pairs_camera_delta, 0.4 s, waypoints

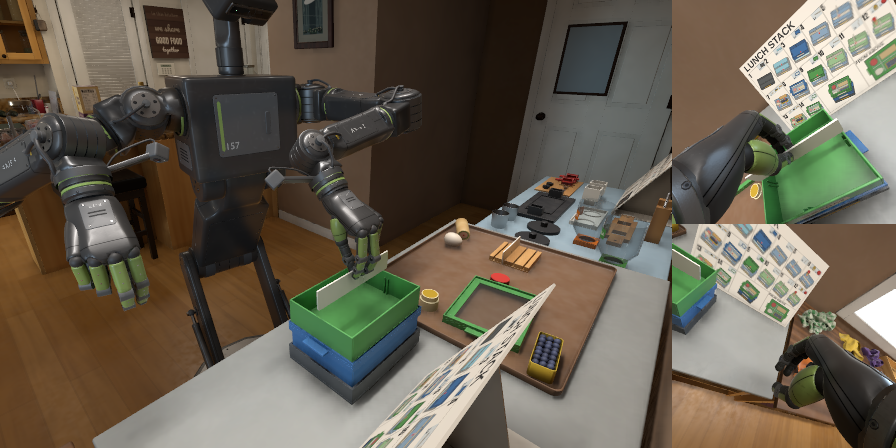R -289 97 519, -3 89 45, 60 38 -70, 16, tips 15 31 124, 24 62 125, 6 63 125, -10 40 66, -21 39 60. L 34 79 644, 7 94 33, -72 -18 67, 0, tips 15 -42 124, 24 -54 125, 6 -54 125, -10 -43 56, -22 -42 51. Base. Camera 512, 0 -92 -40

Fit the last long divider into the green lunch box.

R: position x=+0 y=+0 z=+0 rotation rx=-0.1 ry=+0.0 rz=+0.1 grip=+1 index index_x=-1 index_y=+0 index_z=+0 middle middle_x=+0 middle_y=+0 middle_z=+0 ring ring_x=+0 ring_y=+0 ring_z=+0 little little_x=+1 little_y=+0 little_z=+0 | L: position x=+3 y=+12 z=+8 rotation rx=-1.1 ry=-1.4 rz=+1.5 thumb thumb_x=+3 thumb_y=-20 thumb_z=-9 index index_x=-2 index_y=+11 index_z=-5 middle middle_x=-1 middle_y=+9 middle_z=-4 ring ring_x=+0 ring_y=+1 ring_z=+0 little little_x=+0 little_y=+0 little_z=+0 | base forward=+0 left=+0 turn_left=+0.0
